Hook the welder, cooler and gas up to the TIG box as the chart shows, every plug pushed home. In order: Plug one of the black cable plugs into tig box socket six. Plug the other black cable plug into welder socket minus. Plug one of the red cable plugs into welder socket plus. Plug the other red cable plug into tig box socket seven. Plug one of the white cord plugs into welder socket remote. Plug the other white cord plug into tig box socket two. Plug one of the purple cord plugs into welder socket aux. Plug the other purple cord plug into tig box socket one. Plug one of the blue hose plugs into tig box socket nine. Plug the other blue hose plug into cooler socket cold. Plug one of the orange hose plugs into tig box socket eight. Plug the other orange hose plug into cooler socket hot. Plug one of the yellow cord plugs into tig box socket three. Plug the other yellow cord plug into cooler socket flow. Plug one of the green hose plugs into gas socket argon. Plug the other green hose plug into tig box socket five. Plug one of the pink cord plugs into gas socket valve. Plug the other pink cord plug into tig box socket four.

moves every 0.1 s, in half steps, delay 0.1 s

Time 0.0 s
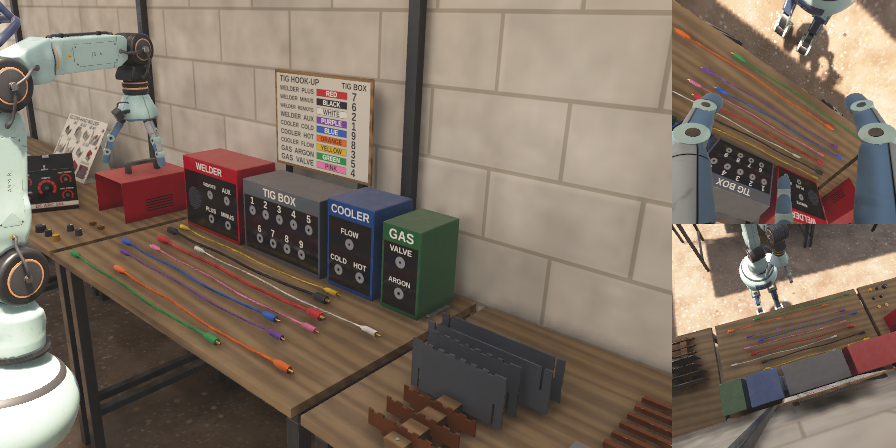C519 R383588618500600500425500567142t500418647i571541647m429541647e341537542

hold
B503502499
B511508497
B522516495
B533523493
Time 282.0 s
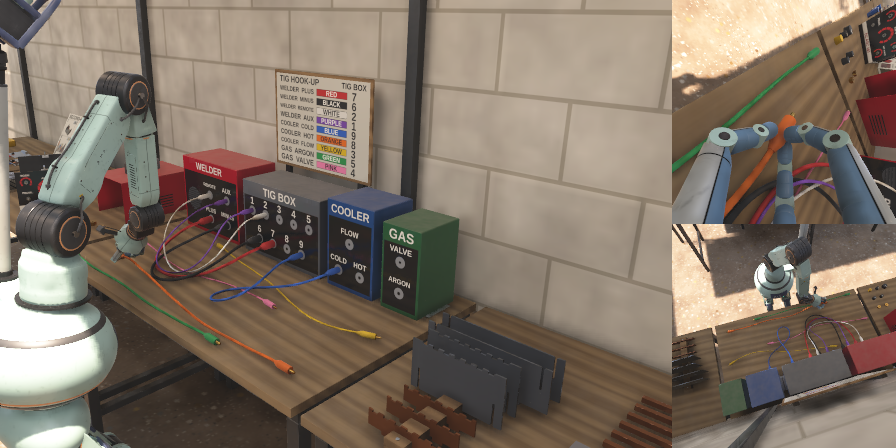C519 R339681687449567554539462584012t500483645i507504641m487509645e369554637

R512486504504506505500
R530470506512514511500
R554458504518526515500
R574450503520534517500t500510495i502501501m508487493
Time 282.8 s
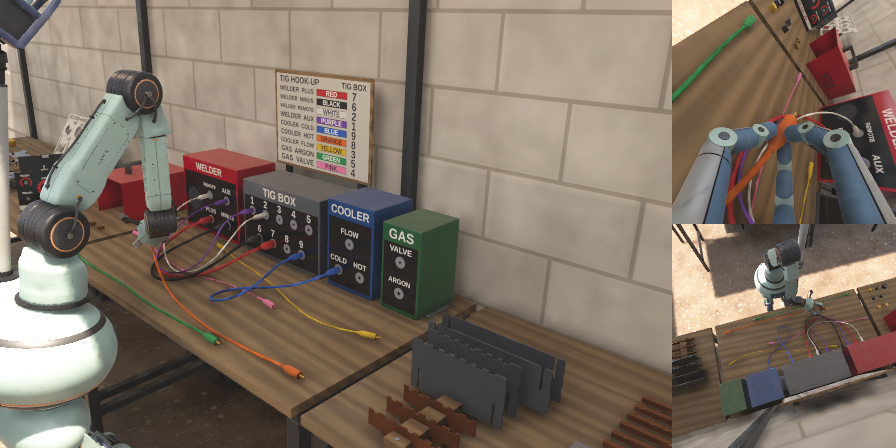C519 R364666688464545581571457556013t500483645i509504642m486509645e379552628

R602478487511536505500t499515492i495497497m514483488
R602484484508538503500t499515492i496497498
R603488479506540502500t499515492
R602494477506540502500
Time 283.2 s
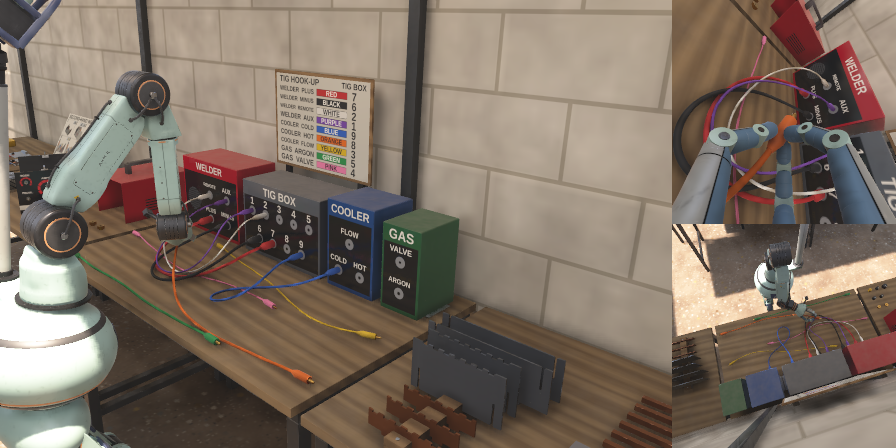C519 R388662685486538592585457531012t500483645i508504642m486508645e386552621

R601502475502542501500
R598508476500546500500t499515492i498498499m514482488
R587514481497548498500
R579518485494550498500
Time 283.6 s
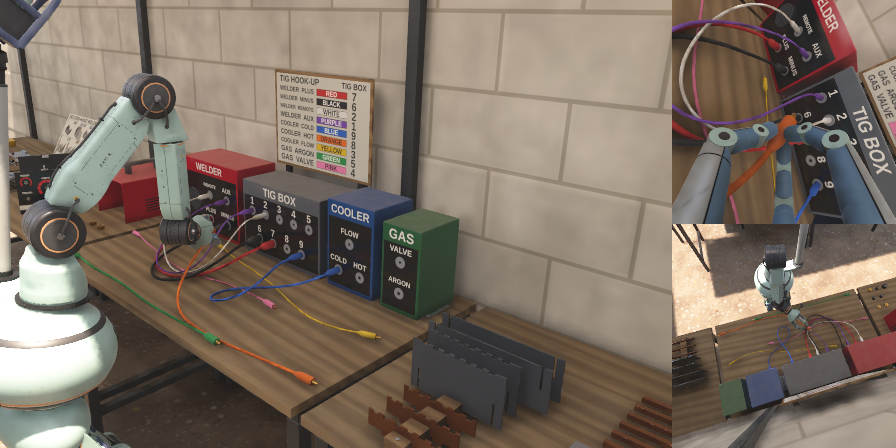C519 R411662680516536592590457501012t500483645i508504642m486508645e390553617

R567522488493550495500
R558526494493548495500
R560536508491544499500t499515492i499499500
R572546524489540502500
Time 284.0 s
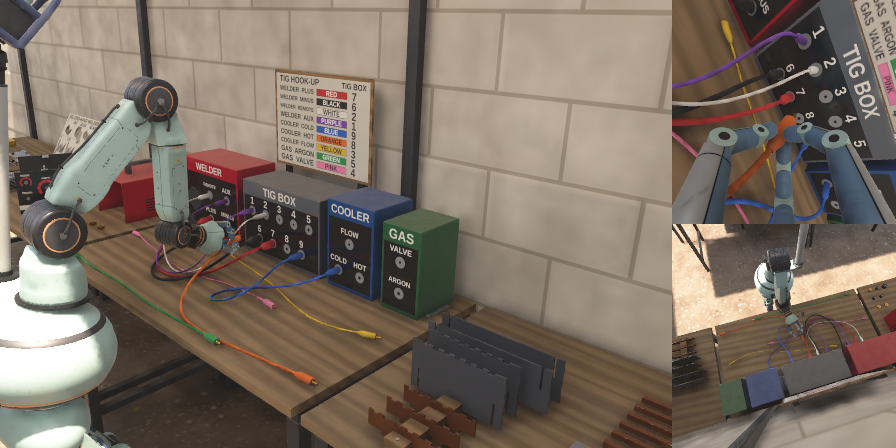C519 R427667677548539578584455471012t500483645i508504642m486508645e390555622

R577550540488532506500
R577552554487524508500
R569544561489516509500t499515492i500499500
R559530562490510507500t499515492i501499500
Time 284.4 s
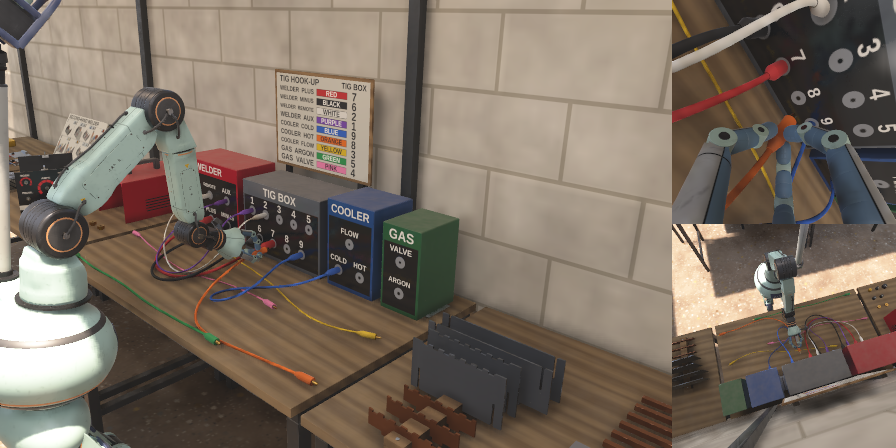C519 R444678686562547563578456457012t500483645i508504642m486508645e391563631

R544518548t499515491m515482487
R527508531t499515491
R513502516t499515492m515482488
Rt499509496i505502502m509488493
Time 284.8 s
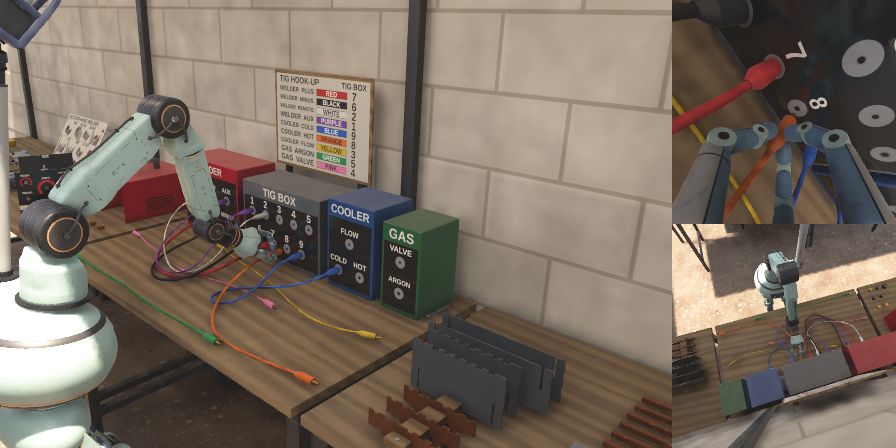C519 R453681695562551559578456456012t500483644i508504643m486508645e393568635

Rt499509496
Rt499511495m510487493
Rt500506498i497500499m506494497
Ri496500498
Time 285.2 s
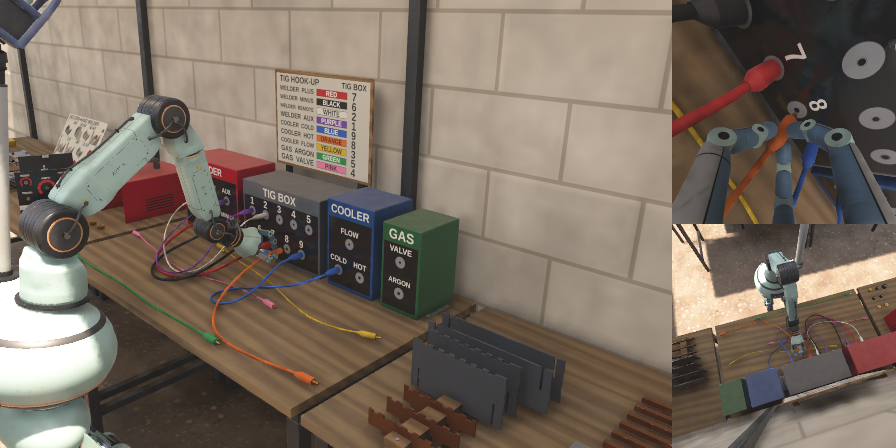C519 R453681695562551559578456456016t500483645i513505644m485508645e393568635

hold
hold
R504500505500498500500
R510502510500494500500
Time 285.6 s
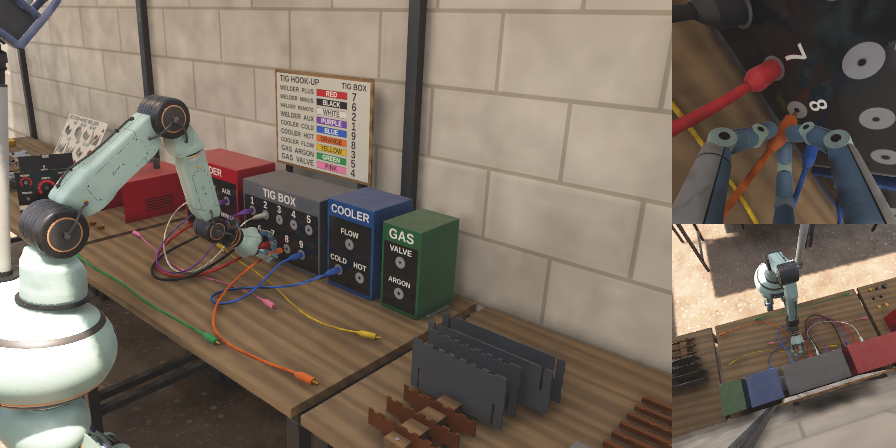C519 R453681695562551560578456456014t500483645i509505642m486509645e393568635

R511504508
R509504504
R506502502
R505502503
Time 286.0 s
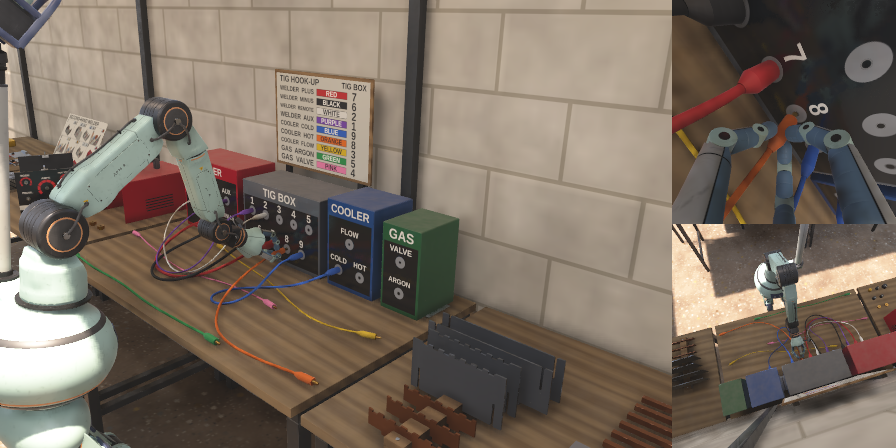C519 R456682697561551561579456458014t500483645i509505642m486509645e394569635

R505498506498500503500
R507494510495500507500
R512494511t500508496i498499499m507491495
R514498512t500509496i496498498m510490494
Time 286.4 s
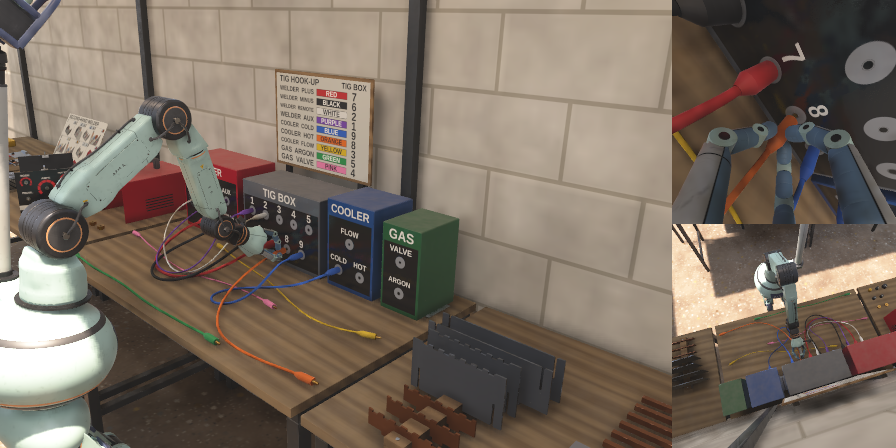C519 R456682698559554560581457459014t500483645i509505642m485508645e394569635

R510502510t499511494i494497496m512489492
Rt499512494i495497496m513489491
Rt499513493i493496495m515488490
Rt499514493i493495496m516488490
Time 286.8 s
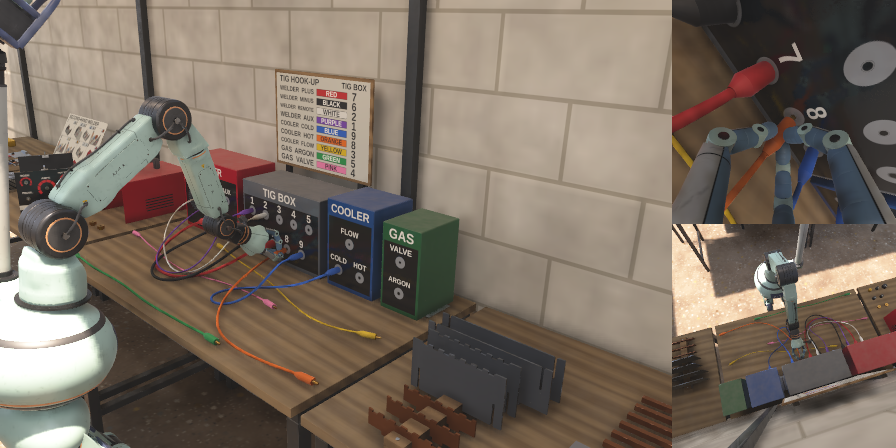C519 R457682698559554560581458459012t500483644i507504641m485507645e394569635

Rt499514493
Rt499514493
hold
hold
R504500508498500499500
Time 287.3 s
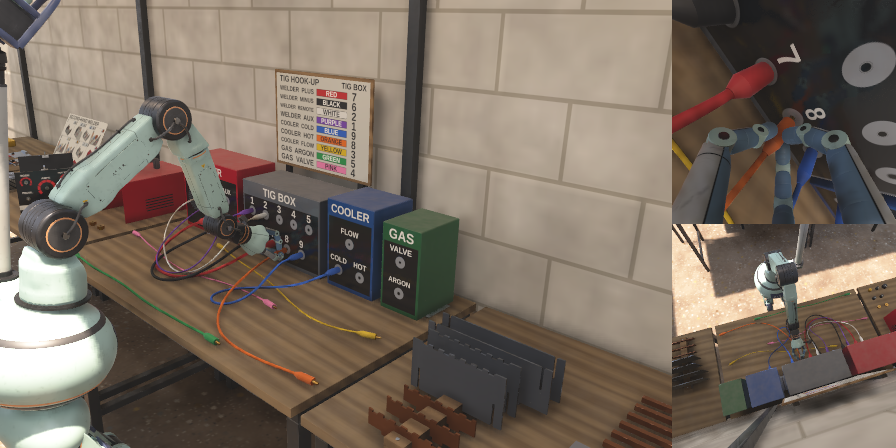C519 R458682698559554560581458459011t500483644i506503640m485507645e394569635

R505498511
R506498512
Rt499514493i496496497m517489490
R507500510
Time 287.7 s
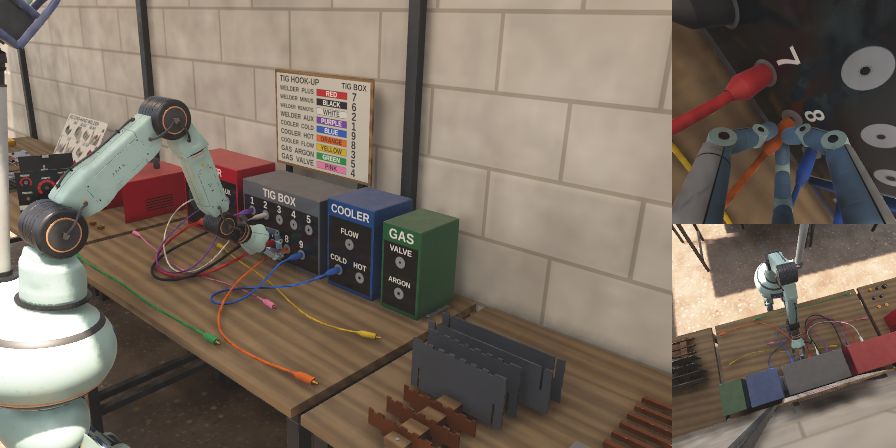C519 R458681699559555559580457459011t500483644i505503640m484507645e394568635

hold
Rt499514493i497497498m518490490
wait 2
R502502504t499507497i499498500m509494496
R500502497t500499501i501500501m497498501
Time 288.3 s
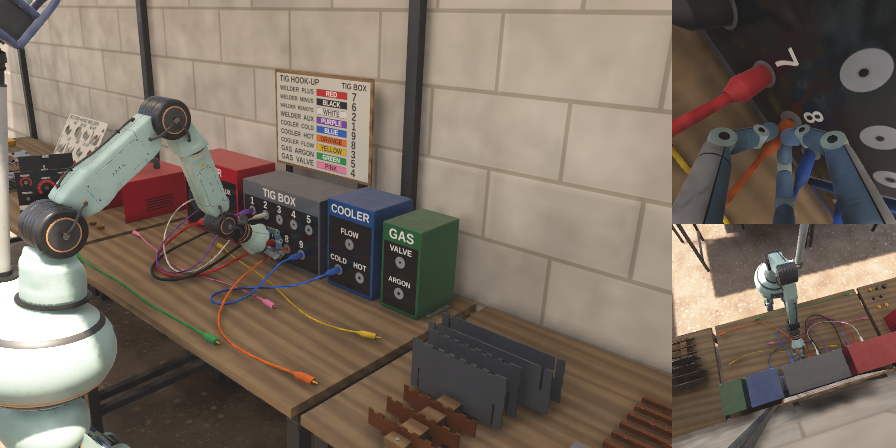C519 R458681699559555559580457459008t500484644i504502639m487508644e394568635

R500502497t500497501i503501501m495499501
R498502499503500500500t500495500i505503500m494500500
R495506497507500493500m495500500
R493508495514502488500
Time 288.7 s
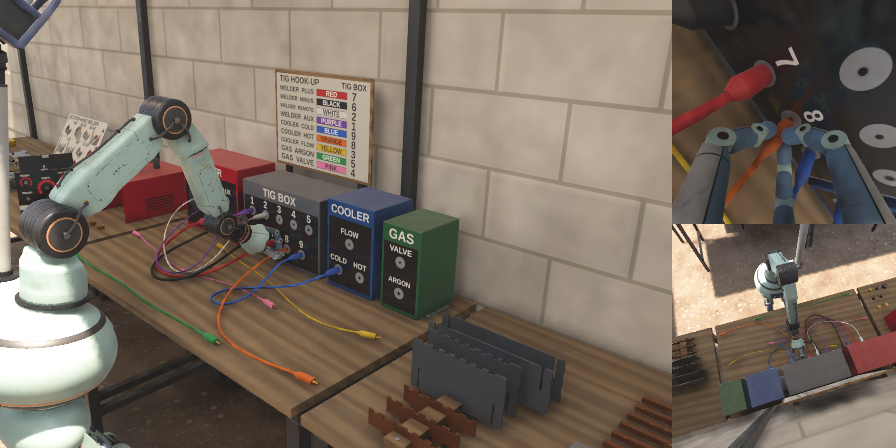C519 R458681699559554560580457459014t500481645i506503640m484509645e394568635

R492508494519502484500t500500499
R493508493519502484500t500501500
R495508494517502483500
R493508495517502483500t500499501i506503503m499501500
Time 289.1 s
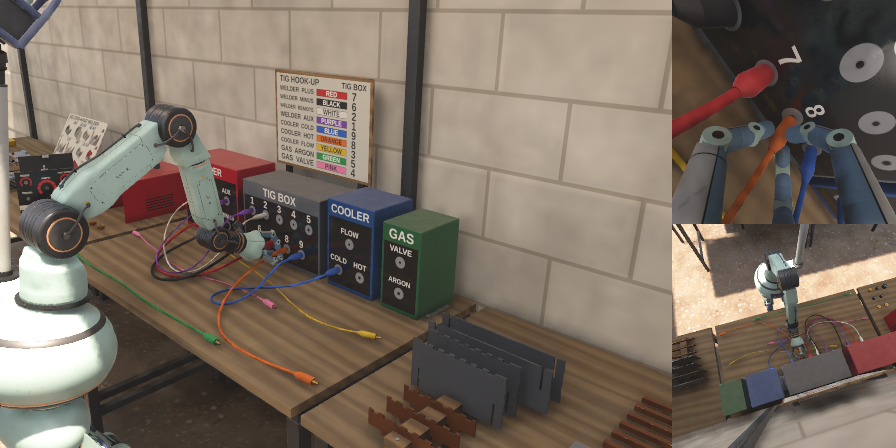C519 R456683698565540565575454452019t500479644i509505640m481509645e397575638

R495506497t500497502i509505505m498502501
hold
R501498498501500498500t500497501i506504503m499502501
Ri504503502m499502501
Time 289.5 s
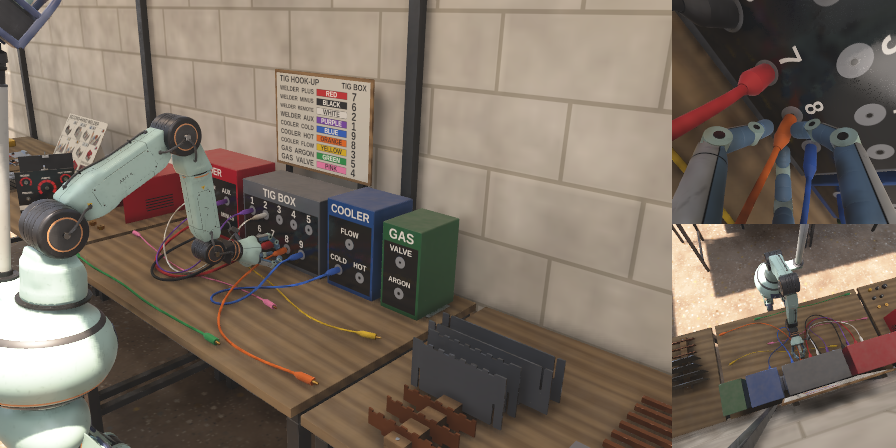C519 R455683697568530567571452448027t500477646i516509644m479511646e398580640

R500502500t500498500i504502501
Ri503502501
Rt500499501m499501500
hold
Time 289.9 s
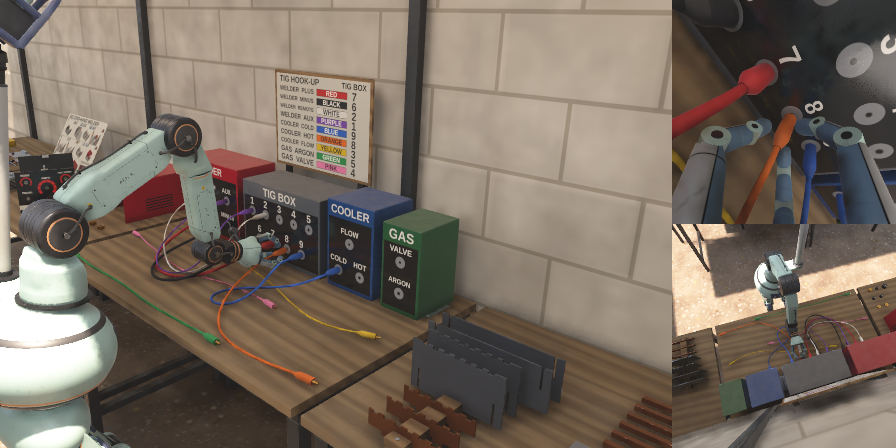C519 R455683697569529567571452448033t500475646i521512646m479512647e399580640

Ri501500501
R500504500506498495500
R500506497510496490500t500506500i497498500m504498500
R501506498507498493500i495497500
R500502500t500506500m504497500
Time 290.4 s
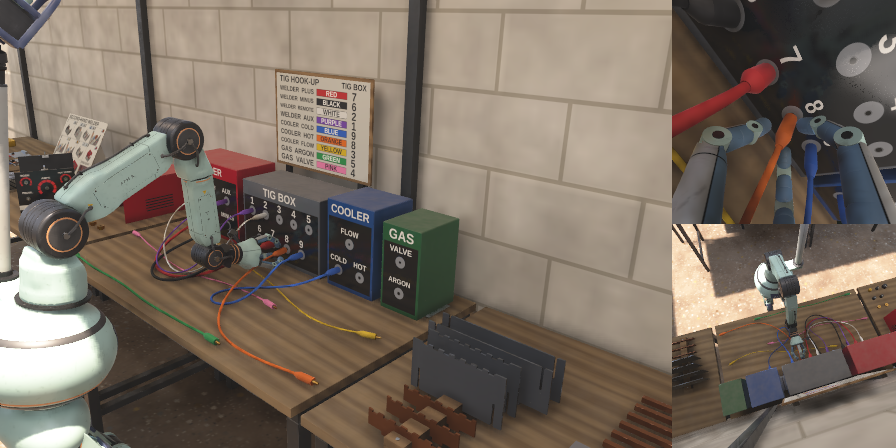C519 R455684697569524569570451447034t500476647i522512647m478513647e400584641

R499500502501500498500t500506500i496498500m504497500
Rt500506500i495497500m504497500
R500500500t500506500m505498500
Ri495497500m505498500
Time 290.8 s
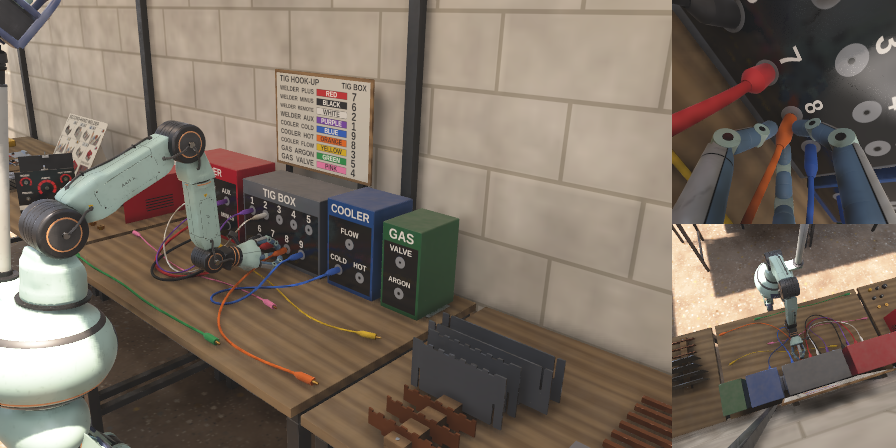C519 R455684697569522569569451446020t500484647i516509647m483509647e401585642

Rt500502499i499499499m501500499
Rt500515492i483490489m517490489
Rt500527483i469482475m532482475
Rt500535474i461477462m540477462
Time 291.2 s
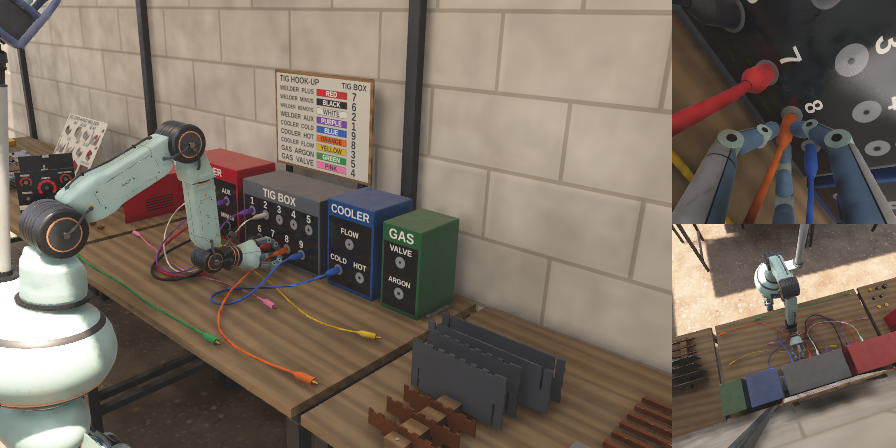C519 R455684697569522569569451446015t500486647i514508646m485509646e401585642

Rt500533475i462478463m539477463
Rm538477463
Rt500532476
hold
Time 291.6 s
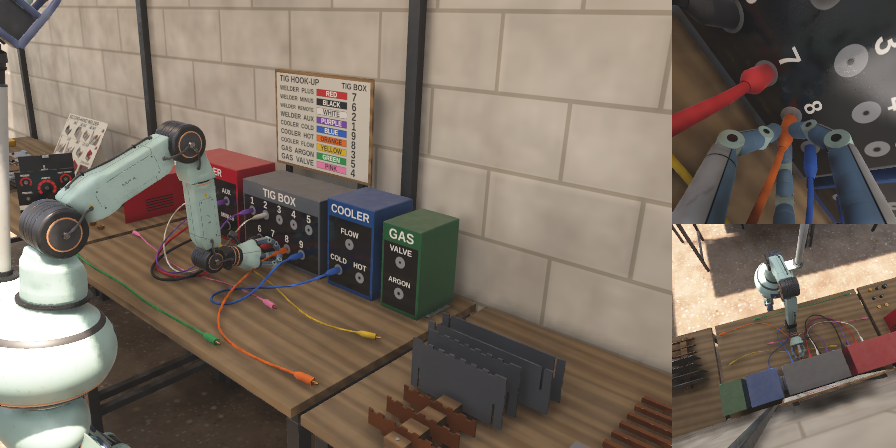C519 R456684697569521569569451446012t500488646i513507645m487509646e401585642

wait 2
R498500499497500505500
R498496499493502507500
R500496500493502507500
R500498503493502507500
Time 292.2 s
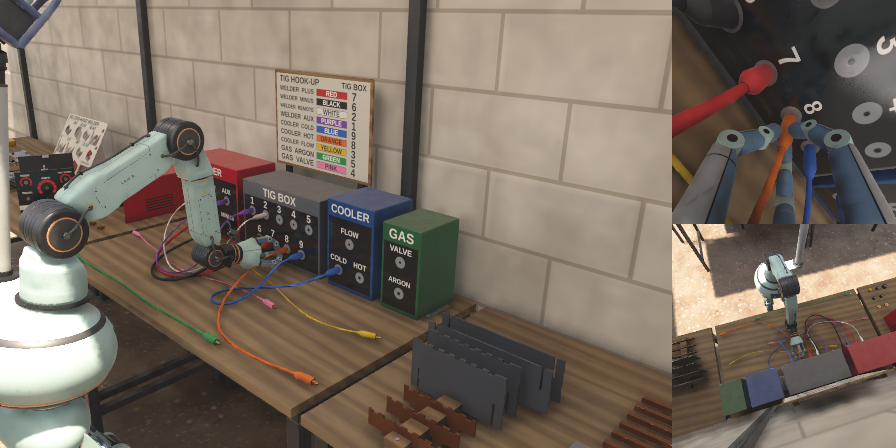C519 R456684697569525568570452447012t500488646i513507645m487509646e400583641

R505498506
R510502510
R517504514
R521506519i462479465m538476463
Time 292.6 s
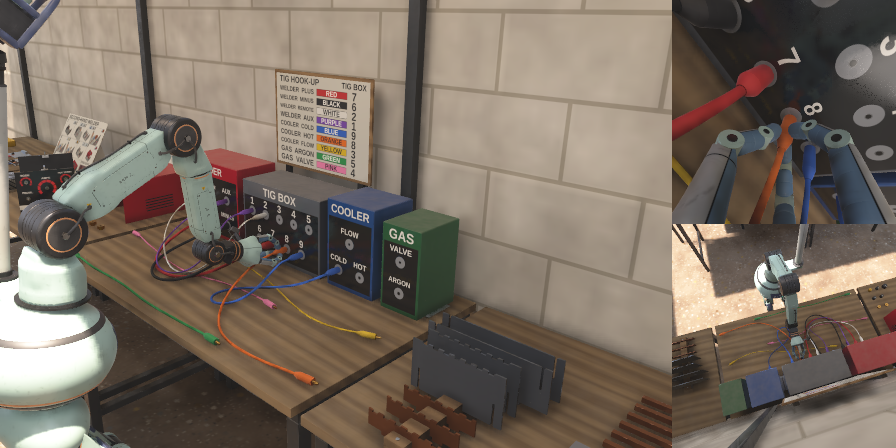C519 R456683698569528567571452448012t500488646i512507645m486508646e399581641

R522504521i463478464m539477463
R522504521
R520506517
R520508517
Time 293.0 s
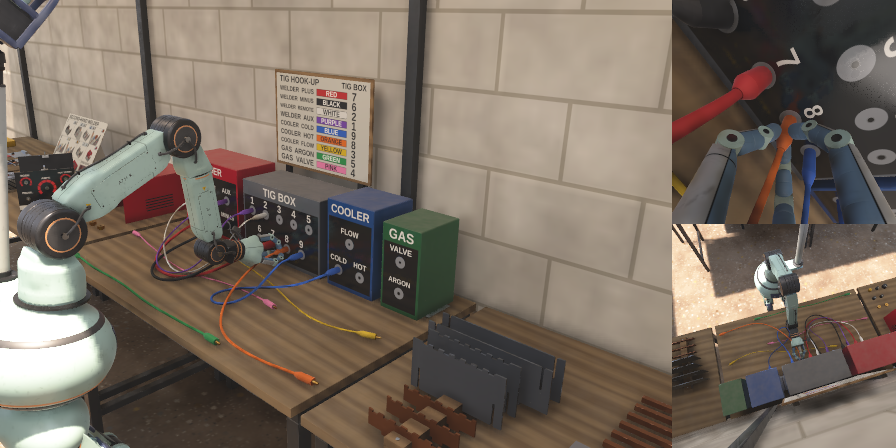C519 R457683699569528567571452448012t500488646i512507644m486508645e399581641

hold
R522506518
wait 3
R510504510
R502502501t500525483i470482476m532482475
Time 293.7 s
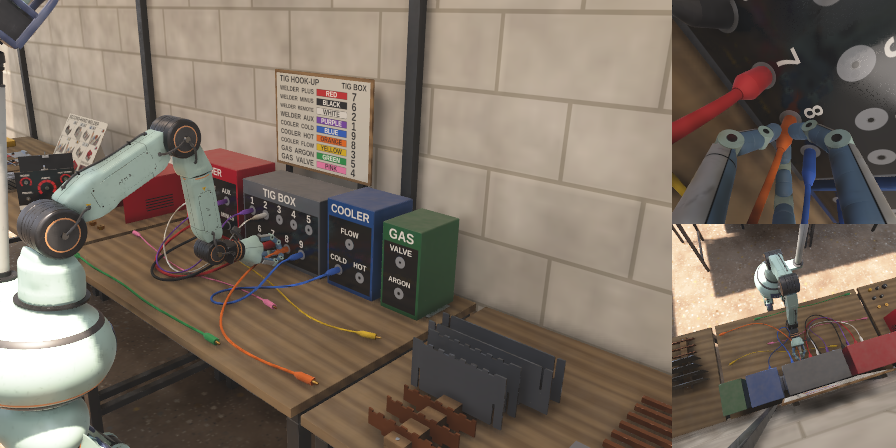C519 R457683699569528567571452448012t500488646i512507644m486508645e399582641

R500500500t500509496i488493494m512493494
R500500500t500499500i501500500m499500500
Rt500497500i502501500m497501500
Rt500495499i504502499m496502499
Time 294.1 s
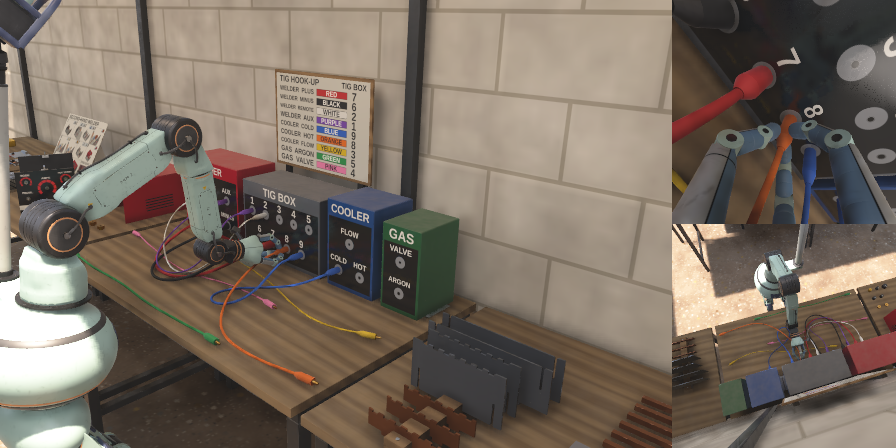C519 R457683698569529567571452448014t500487646i513508645m485509646e399581641

Rt500489500i509505500m492504500
Ri511506501m493504500
Ri506503502m496502501
hold
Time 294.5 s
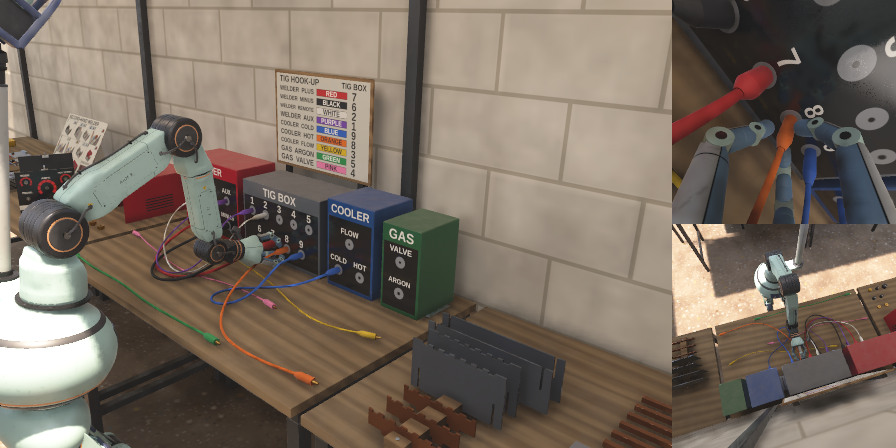C519 R457683699569529567571452448032t500477646i520512645m479512646e399581641

hold
R496498495m501500500
R482490480i499500500
R465478463500502500500
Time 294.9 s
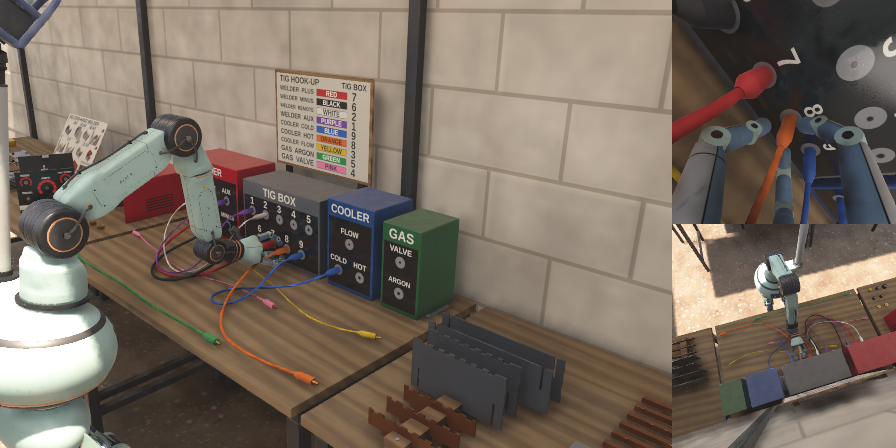C519 R456683698569529567571452448035t500475646i523513647m478513646e399580641

R455460439499506502500
R456448417498510503500
R474438406497518505500
R494436401495524504500i499499500
